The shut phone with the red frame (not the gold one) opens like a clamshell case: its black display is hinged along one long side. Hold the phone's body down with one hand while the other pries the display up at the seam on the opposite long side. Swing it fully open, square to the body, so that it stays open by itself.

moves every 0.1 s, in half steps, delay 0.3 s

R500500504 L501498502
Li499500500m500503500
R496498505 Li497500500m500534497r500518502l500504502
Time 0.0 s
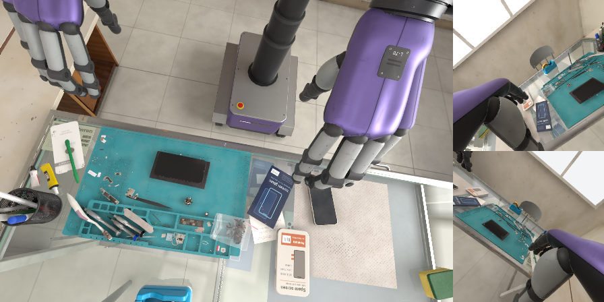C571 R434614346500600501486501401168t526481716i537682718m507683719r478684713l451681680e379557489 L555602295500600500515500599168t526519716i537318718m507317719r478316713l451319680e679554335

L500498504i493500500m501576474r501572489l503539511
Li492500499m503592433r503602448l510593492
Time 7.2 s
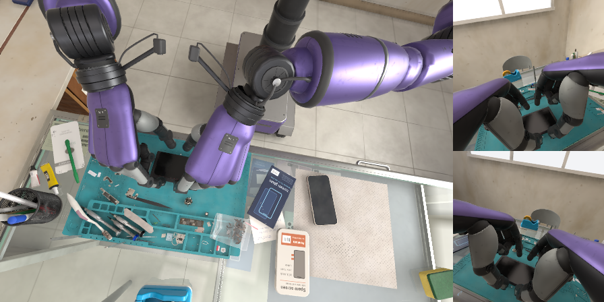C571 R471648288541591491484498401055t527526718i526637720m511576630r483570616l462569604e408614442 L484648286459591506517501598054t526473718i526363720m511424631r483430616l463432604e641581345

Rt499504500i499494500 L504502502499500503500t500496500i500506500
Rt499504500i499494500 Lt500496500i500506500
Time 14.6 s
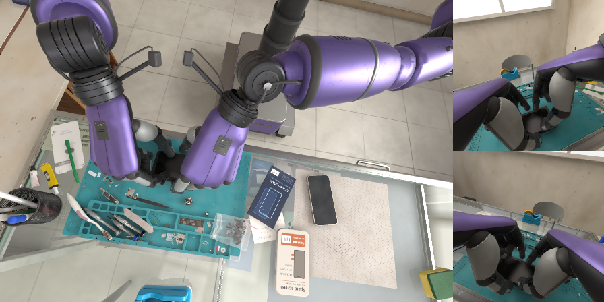C571 R472650287543590501484508402024t526547718i527615719m511578612r483574600l462572590e411613435 L482650286458591507516500599051t526471718i527366719m511424630r483429616l463432604e638580346

Rt500496500i500504500m500500504r500500503
Ri500499500m500500507r500500504l501500502
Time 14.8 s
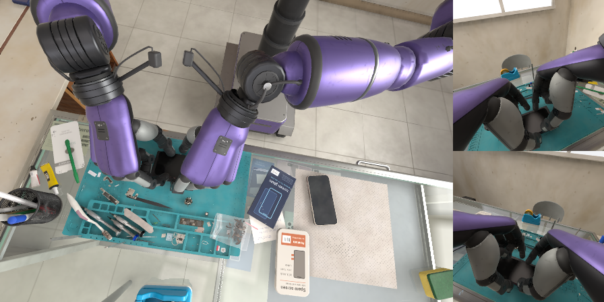C571 R472650287543590501484508402027t526544717i527619719m511577620r483573606l463569597e411613435 L482650286458591507516500599050t526471718i527366719m511424630r483429616l463432604e638580346

R499494503498500501500
R497484507495498503500r500499503 L501498502500502500500
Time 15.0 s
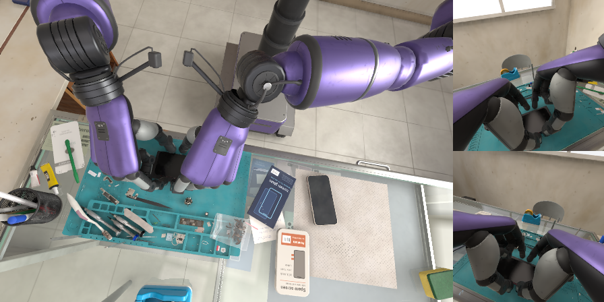C571 R472651287543590501484509402045t526533717i526632719m511577624r483572609l462568602e411613435 L482650286458591507516500599050t526471718i527366719m511424630r483429616l463432604e638580346

R492470514490494506500m500500501 L499498503500504500500
R489460528484492508500r500499502 L498498504500506500500
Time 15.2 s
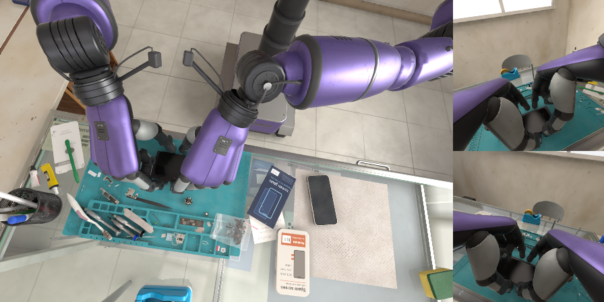C571 R472650287543590501484509402045t526533718i526631719m511576628r483572612l463568604e411613435 L482650286458591507516500599050t526471718i527366719m511424630r483429616l463432604e638579346

R487462543480490510500 L498498504500506500500
R484480559480490510500 L498498504500506500500
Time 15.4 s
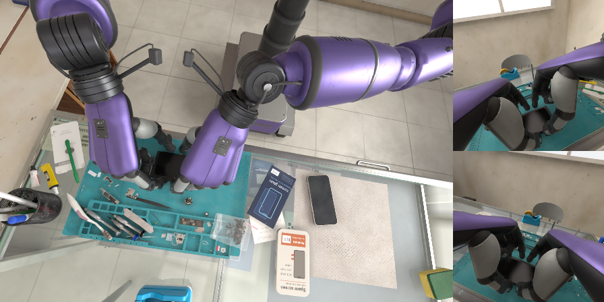C571 R471649287541591499485506401044t526533718i526631719m511576629r483571614l463568604e410613436 L482651286459591507518500598050t526471718i527366719m511424630r483429616l463432604e638580346

R484496566483488510500 L497496502498506501500
R486508569482488509500e470490573 L497498502499506503500e490500504
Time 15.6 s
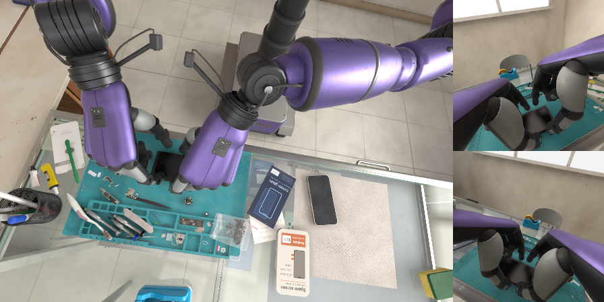C571 R469644290538592494488498401044t526533718i526631719m511576630r483571615l463568604e407612440 L481651286459591509520500598050t526471718i527366719m511424630r483429616l463432604e638579346

R488512568482488509500 L498500504501506502500
R487514571485488509500 L500498504500506500500
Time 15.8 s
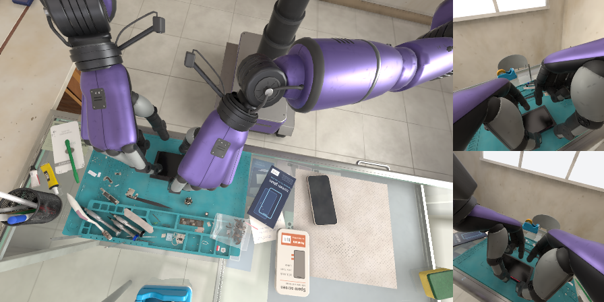C571 R468642296533593487492489401044t526533718i526631719m511576630r483571615l463568604e403611448 L481651286460591510522500597050t526471718i527366719m511424630r483429616l463432604e638579346

R486514569485488509500 L502498508498506501500
R487516567485488509500 L504500507498506501500
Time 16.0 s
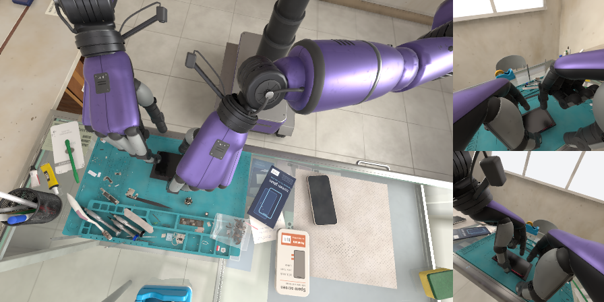C571 R466643303530593480496481402044t526533718i526631719m511576630r483571615l463568604e398609459 L480651286459591511525500597050t526471718i527366719m511424630r483429616l463432604e638578346

R488516564486488508500 L506502506501506502500
R489514551493492507500 L503500505501506502500
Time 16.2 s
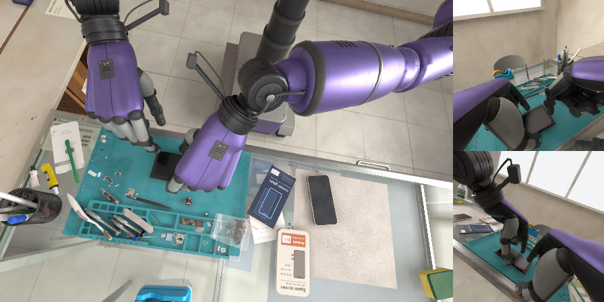C571 R465644309526593474501473404044t526533718i526631719m511576630r483571615l463568604e395606470 L480651287460591512528499596050t526471718i527366719m511424630r483429616l463432604e638578345

R490512537496494505500 L505500504
R496508521 L503498505
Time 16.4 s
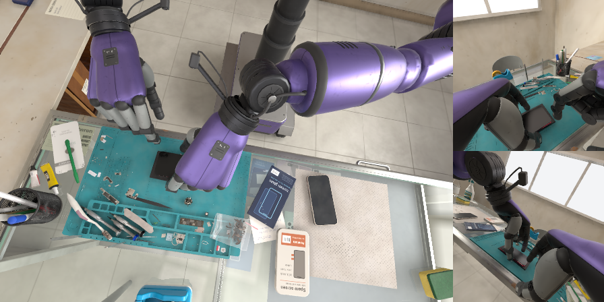C571 R464645316524592468507465406044t526533718i526631719m511576630r483571615l463568604e391602481 L481651287460591513530500595050t526471718i527366719m511424630r483429616l463432604e639578345

hold
R498502504
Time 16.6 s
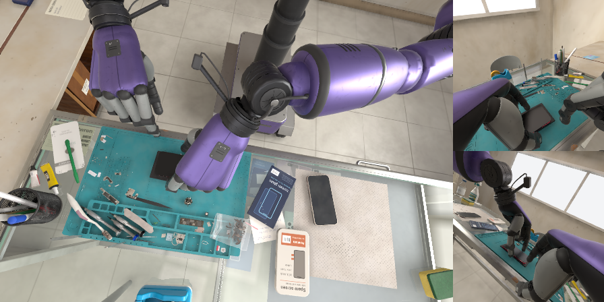C571 R463645320522591464510461408044t526533718i526631719m511576630r483571615l463568604e389598488 L481652287461591514532499595050t526471718i527366719m511424630r483429616l463432604e640578345

hold
Ri500501500
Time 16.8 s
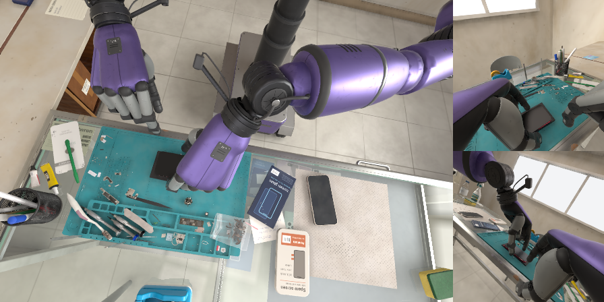C571 R463646322522590464511460409044t526533718i526631719m511576630r483571615l463568604e389596491 L481652288460591514532499595050t526471718i527366719m511424630r483429616l463432604e641579345

Rt526509501i500515501m500499508r500499503
Rt571547487i501556493m497516553r499500530l500498507
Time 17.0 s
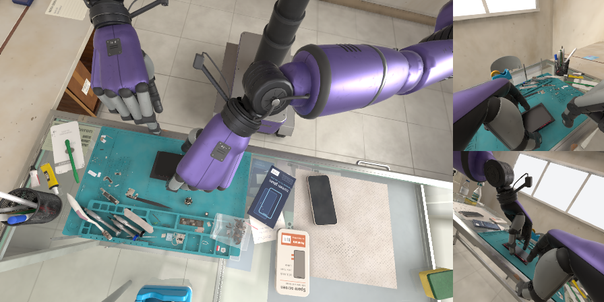C571 R462646322522591465511462408044t526533718i526631719m511576630r483571615l463568604e388595491 L481652288460591514532500595050t526471718i527366719m511424630r483429616l463432604e641579345

Rt588583460i508589473m494590588r493547584l494513551
Rt559607432i514593453m496668551r484637578l479573577
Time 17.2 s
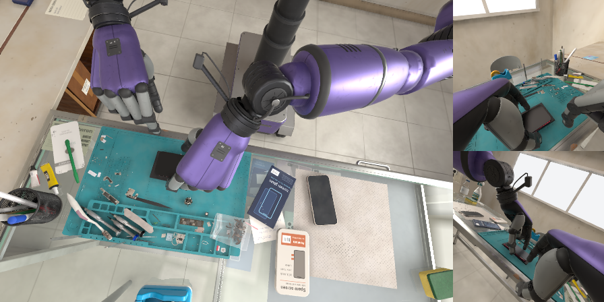C571 R462646322522591465512462408044t526533718i526631719m511576630r483571615l463568604e388595490 L481652288460591514532499595050t526471718i527366719m511424630r483429616l463432604e641579345

Rt496604423i515550469m501659492r489668521l460631540
Rt473565452i512517486m503586464r495623468l474620493
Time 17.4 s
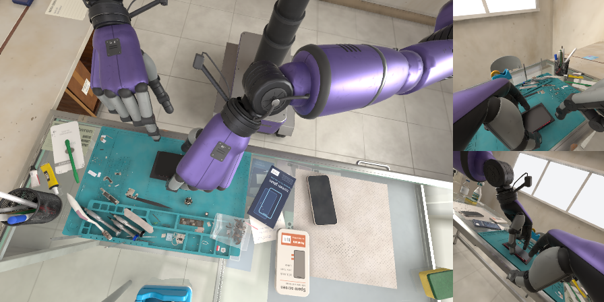C571 R462646322523591466511462408039t582562713i527672716m509583670r482568638l464566611e388595490 L481652288460591514532499595050t526471718i527366719m511424630r483429616l463432604e641579345

Rt484522483i507509491m502523482r502531483l491552481
Rt496499504i504502499m500496503r501502498l500512491
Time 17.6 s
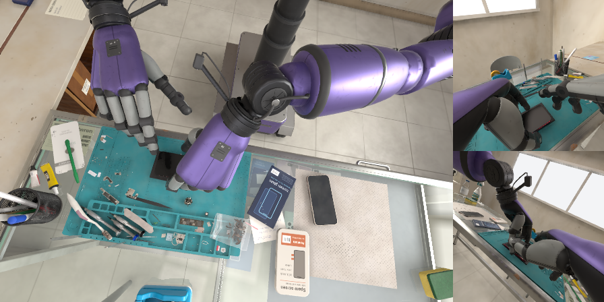C571 R462647322523591465511462408062t627636663i537737683m505712717r471669712l444612680e388595490 L481652288460591514532499595050t526471718i527366719m511424630r483429616l463432604e641579345

Rt495485519i504488511m500414535r503451527l502488508
Rt481474528i504462530m501331498r508366511l513430521
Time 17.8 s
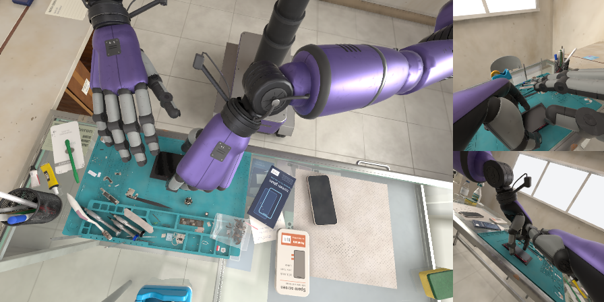C571 R462646322523591465511462408046t606677632i544742679m507756691r469739685l428692669e388595490 L481652288460591514532499595050t526471718i527366719m511424630r483429616l463432604e641579345

Rt466467526i503456530m502338423r512334441l529372483
Rt466475514i501470519m501413399r509391396l528388430
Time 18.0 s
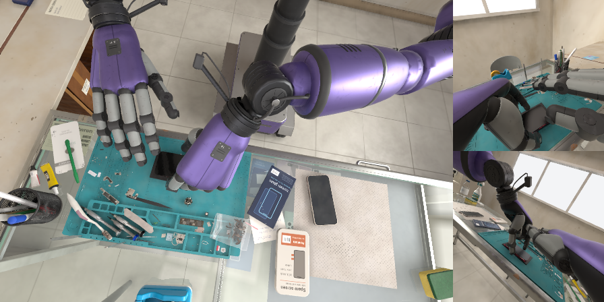C571 R462646322523591465511462408049t603678633i547747674m508758689r470738685l428700663e388595490 L481652288460591514532499595050t526471718i527366719m511424630r483429616l463432604e641579345

Rt476491501i500487507r504469421l528451421
Rt491494501i499492504l507494459
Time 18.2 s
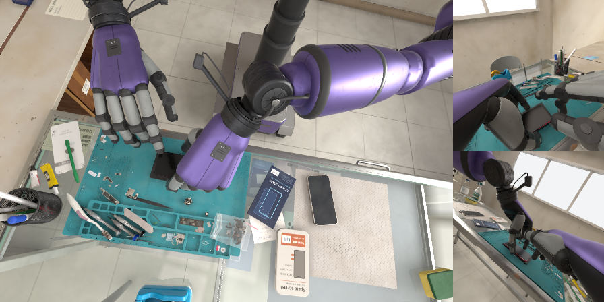C571 R462646322522592466512463408000t588658657i551719697m509614705r476631707l435648683e388595490 L481652288460591514532499595050t526471718i527366719m511424630r483429616l463432604e641579345

Rt498496501m500501490l501500491
R499502503t500495502r500500496l500502493
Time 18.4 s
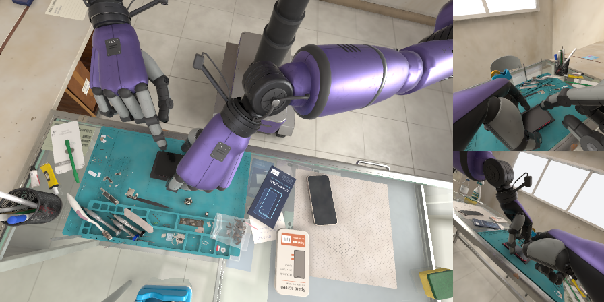C571 R462646322522591466511463408000t562642665i551699709m509569626r483563620l462565623e388595490 L481652288460591514532499595050t526471718i527366719m511424630r483429616l463432604e641579345

R500508507498500501500l499502495
R502520511497500502500t500499500i500499500r500501496l499501496
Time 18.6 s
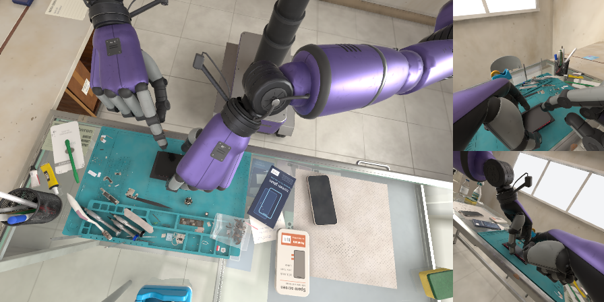C571 R462646322522591465511462408000t557640664i550695711m509569619r483564609l463564602e388595490 L481652288460591514532499595050t526471718i527366719m511424630r483429616l463432604e641579345

R505532516494502501500l500500498
R506542517492502502500r500502498
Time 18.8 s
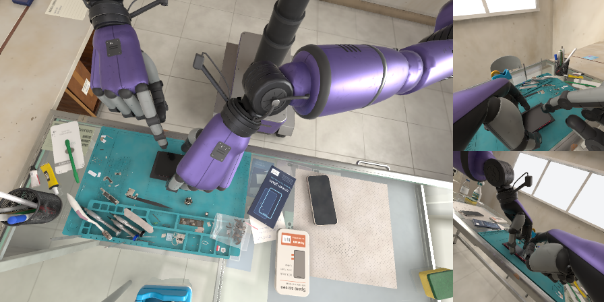C571 R462647322522591465512462408000t558637665i550693712m509570612r483564606l462565598e388595490 L481652288460591514532499595050t526471718i527366719m511424630r483429616l463432604e641579345

R509546518493502504500t499500500
R508546516493502504500
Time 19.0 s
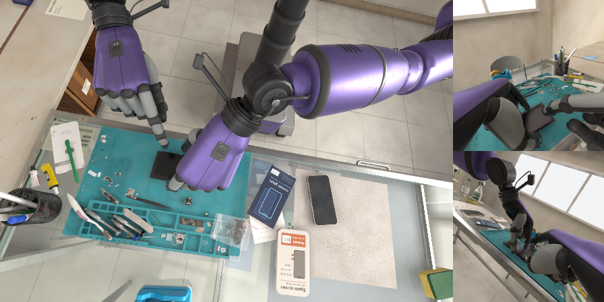C571 R462649323521591464512461409000t558637665i550692712m509570612r483564604l462566596e389596491 L481652288460591514532499595050t526471718i527366719m511424630r483429616l463432604e641579345

R509546515495502503500
R509546515495500503500
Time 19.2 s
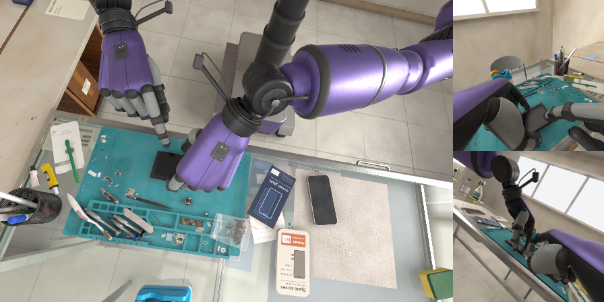C571 R463653324521590462512459410000t558637665i550692712m509570612r483565603l462566595e391600495 L481652288460591514532499595050t526471718i527366719m511424630r483429616l463432604e641579345

R511546510495500503500
R512544504495502503500
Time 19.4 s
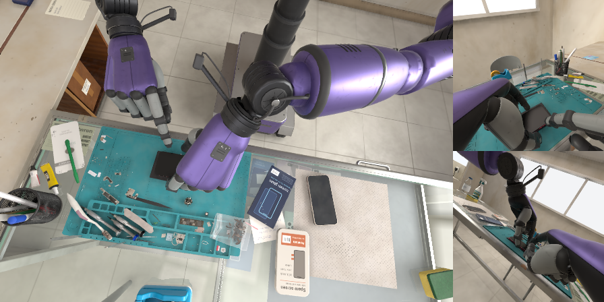C571 R464659325519589459512456411000t557637665i550692712m509570612r483566603l462566595e394605498 L481652288460591514532499595050t526471718i527366719m511424630r483429616l463432604e641579345

R512534500495502503500
R510522496
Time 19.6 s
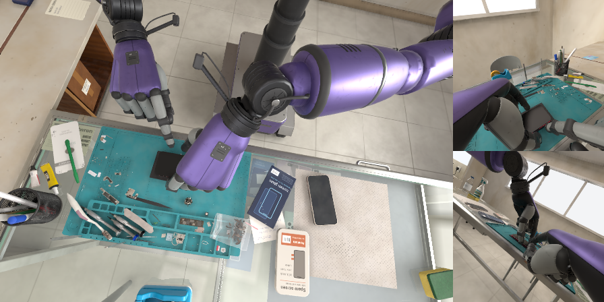C571 R465664326519588457512454412000t557637665i550692712m509570612r483566603l462566595e397609500 L481652288460591514532499595050t526471718i527366719m511424630r483429616l463432604e641579345

R504510495
R500504493
